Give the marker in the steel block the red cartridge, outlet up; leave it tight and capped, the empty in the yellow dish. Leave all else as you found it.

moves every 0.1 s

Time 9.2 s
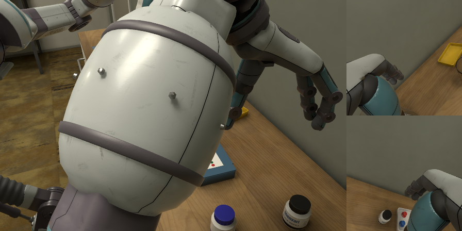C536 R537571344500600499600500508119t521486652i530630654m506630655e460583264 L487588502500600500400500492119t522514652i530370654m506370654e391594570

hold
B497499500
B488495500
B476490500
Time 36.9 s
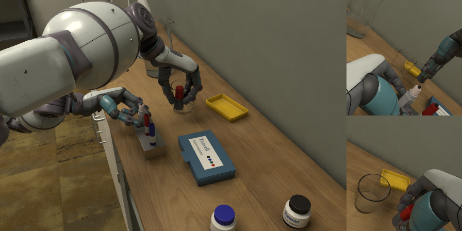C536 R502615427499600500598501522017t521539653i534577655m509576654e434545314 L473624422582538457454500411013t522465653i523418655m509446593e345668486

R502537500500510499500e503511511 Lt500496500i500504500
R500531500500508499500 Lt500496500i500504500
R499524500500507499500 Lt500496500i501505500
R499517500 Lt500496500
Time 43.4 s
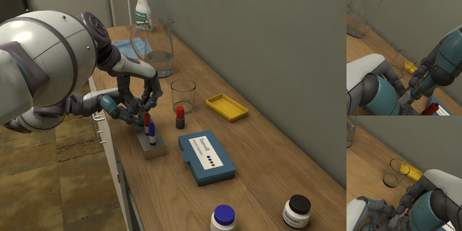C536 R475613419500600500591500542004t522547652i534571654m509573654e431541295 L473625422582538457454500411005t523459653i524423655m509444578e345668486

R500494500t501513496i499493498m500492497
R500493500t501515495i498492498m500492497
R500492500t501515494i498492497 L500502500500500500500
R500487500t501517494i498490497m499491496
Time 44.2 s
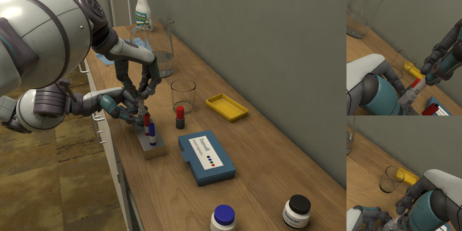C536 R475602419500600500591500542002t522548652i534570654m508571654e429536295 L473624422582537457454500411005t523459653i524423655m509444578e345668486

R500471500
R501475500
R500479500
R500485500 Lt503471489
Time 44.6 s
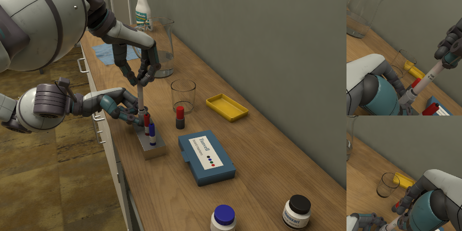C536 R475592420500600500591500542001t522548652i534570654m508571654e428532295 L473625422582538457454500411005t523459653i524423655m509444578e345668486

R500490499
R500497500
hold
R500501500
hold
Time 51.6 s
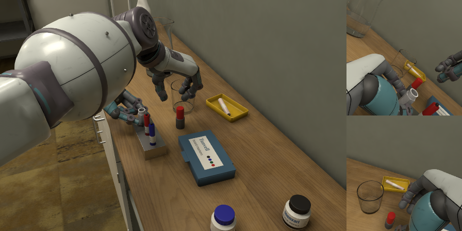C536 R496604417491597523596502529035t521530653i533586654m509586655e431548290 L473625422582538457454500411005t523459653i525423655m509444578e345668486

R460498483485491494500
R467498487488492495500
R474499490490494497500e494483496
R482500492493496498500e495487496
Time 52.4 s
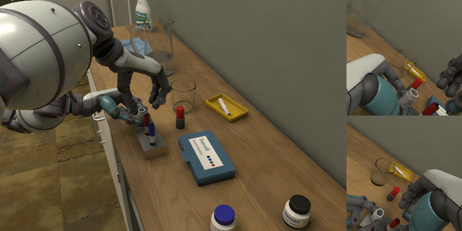C536 R479605408500600500591500542035t521530653i533586654m509586655e428538285 L473625422582538457454500411005t523459653i525423655m509444578e345669486

hold
hold
hold
R500505500t500505500i500498500m500496500
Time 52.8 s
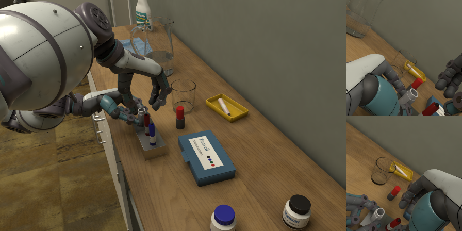C536 R479606409500600500591500542035t521530653i533586654m509586655e428538286 L473625422582538457454500411005t523459653i525423655m509444578e345669486

R500510500t500507500i500496500m500494500
R500515500
R500516500t500505500i500496501m500495500
R500514500t500504500i500496500m500494500
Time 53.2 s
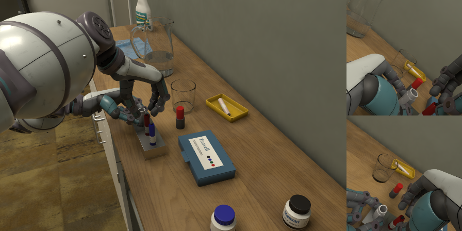C536 R479611409500600500591500542023t521537653i533582655m509580655e429541286 L473625422582538457454500411005t523459653i525423655m509444578e345669486

R500510500t500504500i500495500m500494500
R500505500t500505500i500494500m500494500
Rt500505500i500495500m500494500
Rt500505500i500495500m500494500
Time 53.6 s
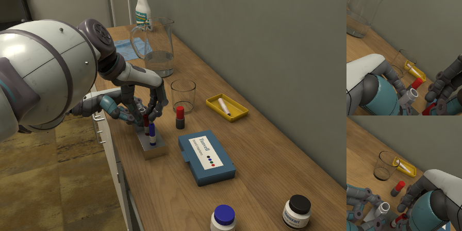C536 R479614409500600500591500542011t522543653i533575655m509572655e429543286 L473625422582538457454500411005t523459653i525423655m509444578e345668486

Rt500505500i500494500m500494500
Rt499500500i500494500m500494500
Rt500504498i500498499m500498498 Lt504471489
Rt501512496i499496498m500496497
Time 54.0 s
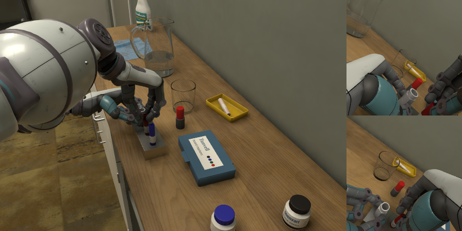C536 R479614409500600500591500542006t521543654i534571655m509567655e429543286 L473625422582538457454500411005t523459653i525423655m509444578e345669486

Rt502520493i499494497m499495496
Rt502519494i498492497m499494497
Ri498490496m499493497
R500499500t502512496m500498499
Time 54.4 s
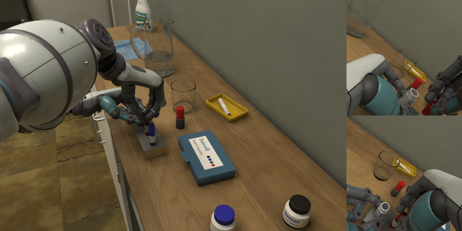C536 R479614409500600500591500542000t521549652i534574655m508563652e429543286 L473625422582538457454500411005t523459653i525423655m509444578e345668486

R500495500500503500500t502509497i498490496m501500500
R500488500500507500500m501501501
R500479500500513500500t503509497
R500472500499517500500
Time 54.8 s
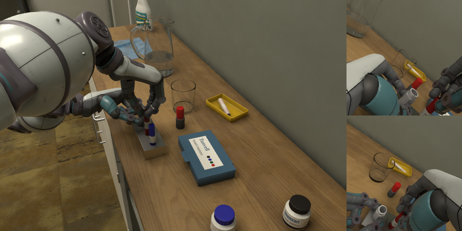C536 R479609408500600501594500533000t521549652i534574655m509563653e429540287 L473625422582538457454500411005t523459653i525423655m509444578e345669486

R500467501499520500500t503510496i497489496e496472518
R499467501499521500500t503512496i497488496
R499470502499519499500t503514495i497487496m500499500
R498476505499516500500t503515495
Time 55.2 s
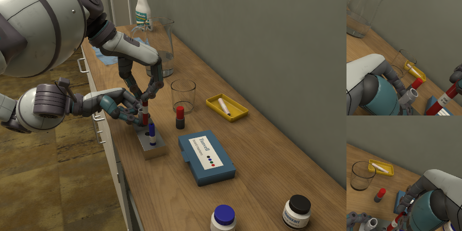C536 R478596409500600500600500505000t521549652i534574655m509563653e427529295 L473625422582538457454500411005t523459653i525423655m509444578e345668486

R498483511499514500500i497486495
R495490516499513500500t503512496i497487495m500501500
R494496519500513500500t503514495i497486495m500500499
R494500519500513500500t503509497i498489496m500502501
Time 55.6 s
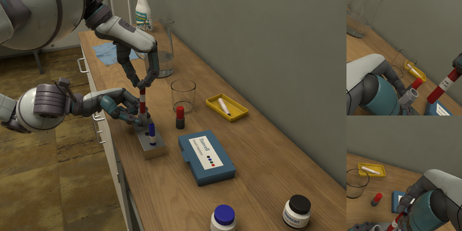C536 R477591414500600500599500485000t521549652i534574655m509563652e427525306 L473625422582538457454500411005t523459653i525423655m509444578e345668486

R496501516499510500500
R497501511499507500500
R498500505i497488496
hold
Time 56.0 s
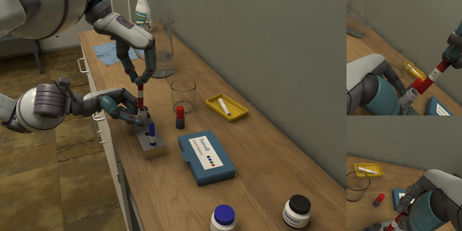C536 R475591419500600500597500474000t521549652i534574655m508563653e427524314 L473625422582538457454500411005t523459653i525423655m509444578e345668486

Rm500502501
hold
R500501500501500499500
R497502500503500495500
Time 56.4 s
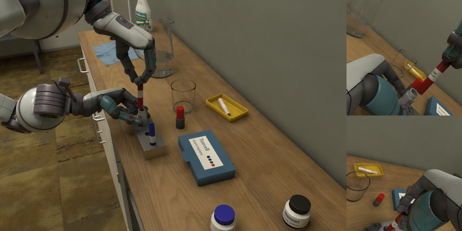C536 R475591419500600500597500474000t521549652i534574655m508563653e427524314 L473625422582538457454500411005t523459653i525423655m509444578e345668486

R493503500505500492500
R494503500504500494500
R498504500
R501505500m501503501
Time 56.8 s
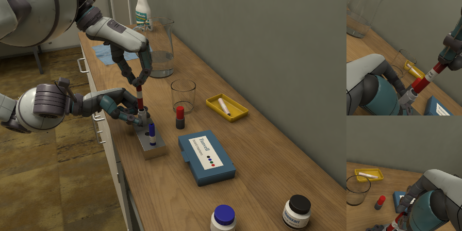C536 R473593419508600505596494474000t521549652i534574655m508563653e427524311 L473625422582538457454500411005t523459653i525423655m509444578e345668486

R501504500
R500503500
R500504500 L500500500
R500505500
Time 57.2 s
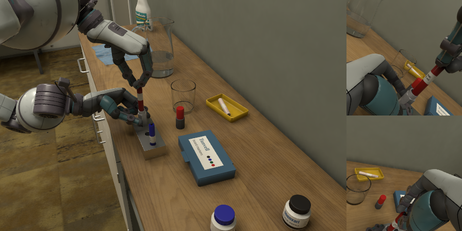C536 R474594419508600505596494474000t521549652i534574655m509563652e428525311 L473625422582538457454500411005t523459653i525423655m509444578e345668486

R500504500 Lt505471489
R500502500
Rt504510497i497486495m500503502
Rt504512496m500502502
Rt504514495i497485494
R500502500t505517494i497483494m500500501
R500506500t505519493i497482493
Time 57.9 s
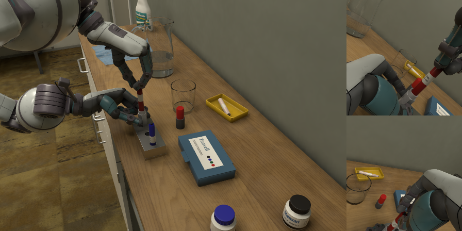C536 R474595419508600505596494474000t521549652i534573655m508563653e428526311 L473625422582538457454500411005t524459653i525423655m509444578e345668486

R500510500
R500516500e502505500
R500522500i496482493m500499500e503507502
R500525500e504510501
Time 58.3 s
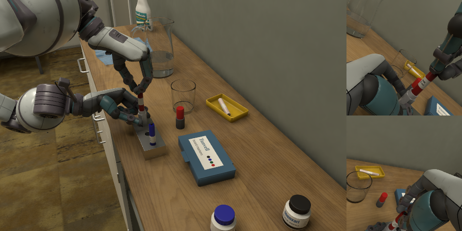C536 R474599419508600505596494474000t521550652i535573655m508563653e428527311 L473625422582538457454500411005t524459653i525423655m509444578e345668486

R500527500e505512502
R500527500e505513501
R500525500e504510503
R500523500
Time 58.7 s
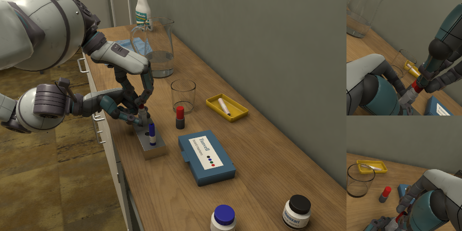C536 R474608420508600505596494474000t521550652i534573655m508563653e430531312 L473625422582538457454500411005t524459653i525423655m509444578e345668486

R501519500
R500516500
R500512499t505514495i497486495
R500505499t502505499i499495499
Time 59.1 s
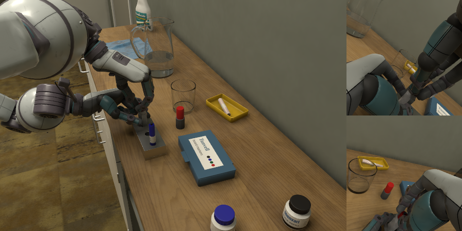C536 R474613420508600505596494474000t521550652i535573655m508563653e431533313 L473625422582538457454500411005t524459653i525423655m509444578e345668486

R501498499t500499500i500501500m500501500
R501495500
R501492500t500499500m500502500
R502486501497500504500i499500500
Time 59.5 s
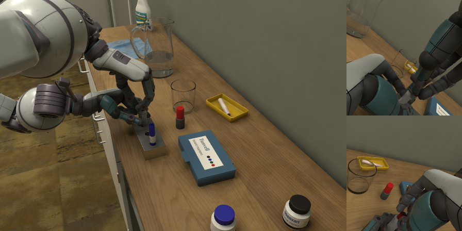C536 R474611420508600505596494474002t521548652i535576655m508564653e431533312 L473625422582538457454500411005t524459653i525423655m509444578e345668486

R504483502495500508500t500497501i499497499m501501501
R503486503496500506500t501505498i498495498m500498499
R501493501t502514495i498491497m500494497
Rt500501501i500497501m500500501
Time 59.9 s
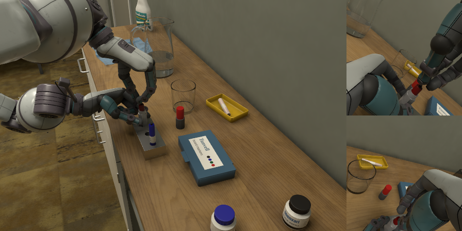C536 R475606420500600500597500474000t522551651i533570653m509563653e430530315 L473625422582538457454500411005t524459653i525423655m509444578e345668486

R500501500t500498502i501499501
R500505500t499498502i501499501m500501501
R500508500500500501500t500502501i500495500
R500510500
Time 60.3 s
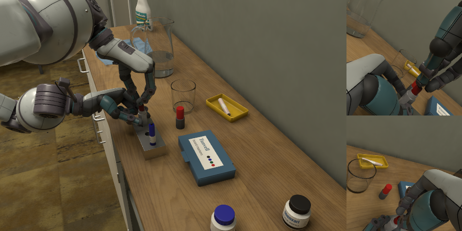C536 R474607420500600500597500474000t522550653i534568655m509565655e430531315 L473625422582538457454500411005t524459653i525423655m509444578e345668486

R500511500t500505498i499498499m500497498
R500512500t501511496i499496498m500494497
R500511500t501515494i498494497m499490496
R500512500t501510497i499496499m499493498
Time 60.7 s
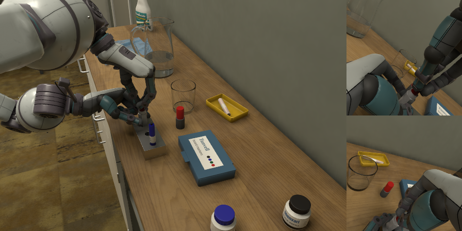C536 R474610420500600500597500474000t522552653i534566654m509563653e431533315 L473625422582538457454500411005t524459653i525423655m509444578e345668486

R500512500t500508498m499495499
Rt501508497
Rt500505499i500498500m500499500
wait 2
R500508500 L500499500t502485496i501517495
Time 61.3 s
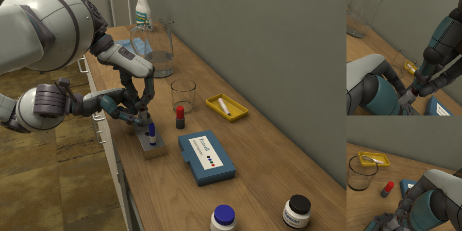C536 R474611420501600501597500474000t522553653i534565655m508560654e431533315 L473625422582538457454500411005t524459653i525423655m509444578e345668486

R500503501t500504498i499499499 L500498500t500501500i500501500
R500495501499498500500t500497500i500505500m501505501 Li500499500
R501487500500495500500t499484501i502516501m501518501
R503481500500494500500t498476501i501520501m501522501 Lt501500500i501500500
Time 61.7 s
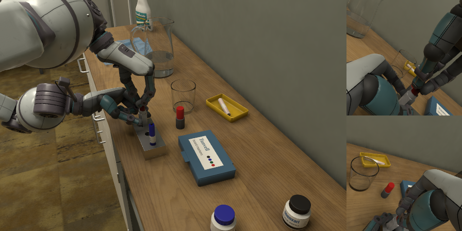C536 R474608421500600500597500477000t523549653i534570655m509566655e430532315 L473624422582538457454500411008t523461653i525421655m509444578e345668486

R507482501500494500500t499478500i500518500m500522500 Lt500501500i500499500
R513490504500493500500 L498499502t501505500i500496500m500500501
R521500505500492500500 L495498504t499510500i498491499m500501506
R530508506500490500500e503509500 L491496505t499512500i497489499m500500507
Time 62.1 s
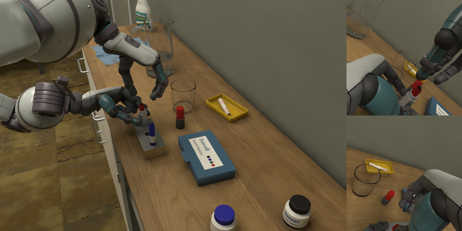C536 R479604422500600499599500487039t522528653i534588655m509588655e430532313 L472624423582537457454500411015t523466653i525417655m509444580e344668487

R535512508501487500500 L488495506m500500507
R537513509501487500500 L486494508t499505500m500500507e491496511
R535513508501488500500 L486494508t499502500i499499500m500501506e491495512
R530511507501489499500 L488494507m500501505e492496510
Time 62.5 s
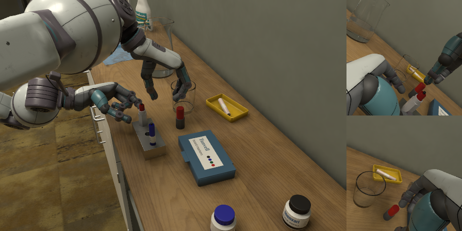C536 R494609425499600499600501505040t522528653i534588655m509588655e432538315 L467621425582538457454500411027t522474653i522409654m509445589e341667490

R524511506501491499500 L490495505m500501503e494497507
R517508504501494499500 L493496503
R511508503501495499500 L495498502
R506508501 L497500502m500500501
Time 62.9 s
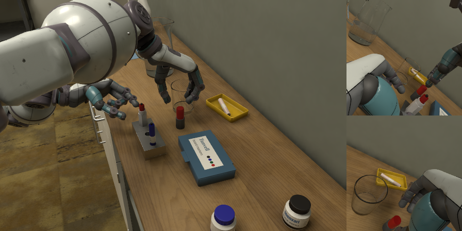C536 R502613427500600500599500516040t522527653i534588655m509588655e434543316 L463620427582538457454500411027t522475653i522409654m509446592e339666493

R502509500500498500500 L499500501
R500507500
hold
hold
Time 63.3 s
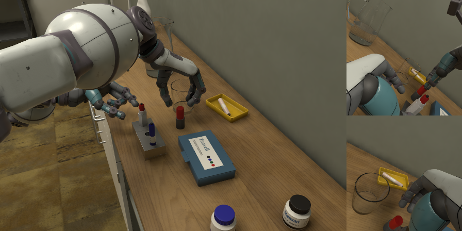C536 R502615427500600500598500517040t522527653i534588655m509588655e434544316 L463620427582538457454500411027t522475653i522409654m509446593e339666493

hold
R499504500i500499500
R500509501t500504499i499497499m500498499
R500516501t500501500i500498500m500498500
R500520501t500502500
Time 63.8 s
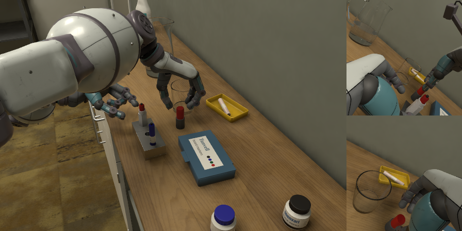C536 R502619427500600500598500517037t522529652i534586654m509587654e435546316 L463619427582538457454500411027t522475653i522409654m509446593e339666493

R500522501t500507499i500497499m500497499
R500521501t501514498i499493499m500494498
R500519500t500500501i499500500m500500501
R500515500t500499500i500499500m500499500
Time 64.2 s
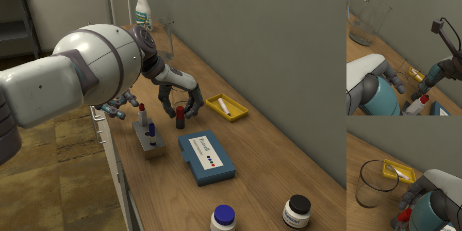C536 R502627428500600500598500517024t522538652i533582654m509583653e436551317 L463620427582538457454500411027t522475653i522409654m509446593e339666493

R500511500t499495502i501501501m500501501
R500508500t499502500i501497500m500496500
R500505500t500503501i500497501
Rt500505500i500495500m500496500
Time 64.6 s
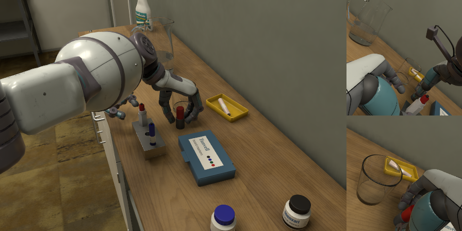C536 R502631428500600500598500517025t521535653i534581654m509581654e436553317 L463619427582538457454500411027t522475653i522409654m509446593e339666493

Rt500504500i500495500m500495500
Rt500504500i500494500m500495500
Rt500499500i500495500m500501500
Ri500494500
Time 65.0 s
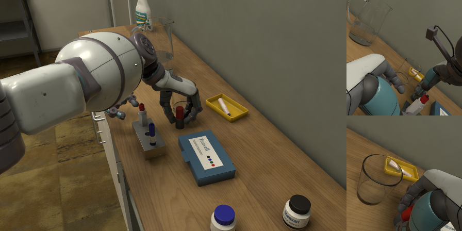C536 R502631428500600500598500517020t522537654i534576655m509578655e436553317 L463619427582538457454500411027t522475653i522409654m509446593e339666493

Rt500507498i499498499m500496499
Rt501514496i499497498m500493498
R500499500t501511498i499499499m500495499
R500493500500498500500t501510498i499497499m500496499
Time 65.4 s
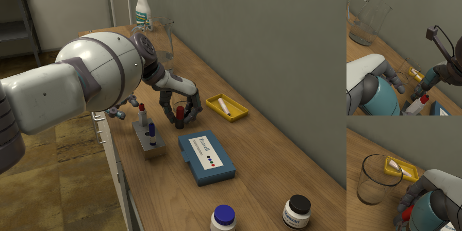C536 R502631428500600500598500517018t521539653i534576655m509578655e436553317 L463620427582538457454500411027t522475653i522409654m509446593e339666493

R500485500500496500500t501511498i499495499m499494498
R500474499500494500500t501511497i499494498
R499466499500492500500
R498458500500490500500e495478491
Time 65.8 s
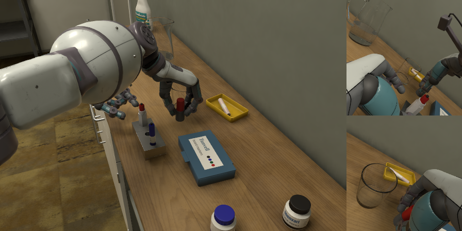C536 R502621427500600500597500525017t522539653i534576655m509578655e435548314 L463620427582538457454500411027t522475653i522409654m509446593e339666493

R496456499500489500500e494478488
R490459497500490500500
R482467494500491501500
R473475493500491500500
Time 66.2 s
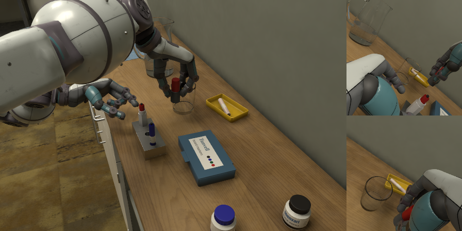C536 R498605426500600500592500539017t522539653i534575654m508578655e433540308 L463620427582538457454500411027t522475653i522409654m509446593e339666493

R467483490501490500500t501513496i499494498m500493497
R463491489500490501500t501514496i499493498m500492497
R465495489500491501500t501516495
R470498492500493501500
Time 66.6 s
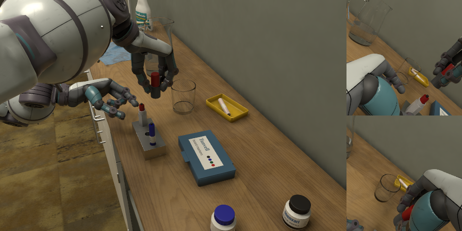C536 R484600422501600500586499551017t522539653i534575654m509578655e430537297 L463619427582538457454500411027t522475653i522409654m509446593e339666493

R476499493500494501500e495495485
R482500495500496501500i498492498e496495490
R488501496500497501500t501513497i499493498e498499493
R494504499500498501500t501512497i499494498m500493497e500503496
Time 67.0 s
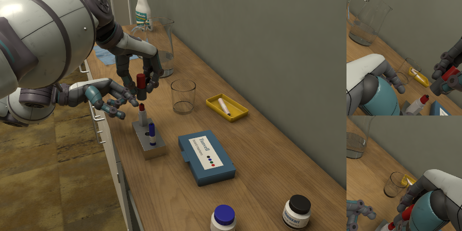C536 R476599420500600500582499557017t522540653i534575655m509578655e429536292 L463619427582538457454500411027t522475653i522409654m509446593e339666493

R498507500t501510497i499495498
R500506500
hold
R500500500500499500500t500511497m500494498
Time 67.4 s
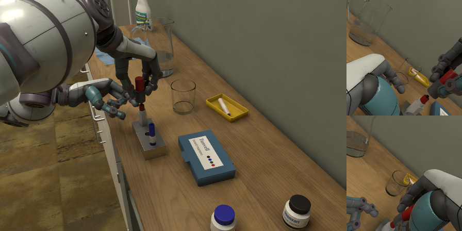C536 R475601420500600500582500558017t522539653i534575654m509577654e429537292 L463620427582538457454500411027t522475653i522409654m509446593e339666493

hold
R500500500
hold
R500503501
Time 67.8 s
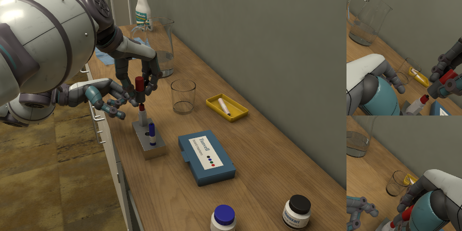C536 R475601420500600500581500558017t521539653i534575654m509577655e429537292 L463620427582538457454500411027t522475653i522409654m509446593e339666493

R501507502
R501513501
R501516501
R500516500
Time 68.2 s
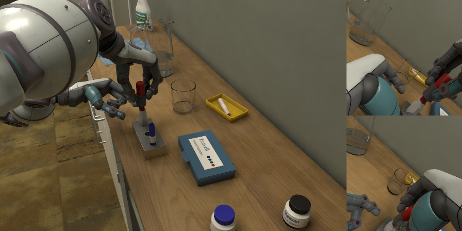C536 R475606420500600500581500558017t521539653i534575654m509577655e430540292 L463620427582538457454500411027t522475653i522409654m509446593e339666493

R500513500500502500500
R500509500500510500500
R499507500500520500500
R499504501500534500500t501512497m499493497
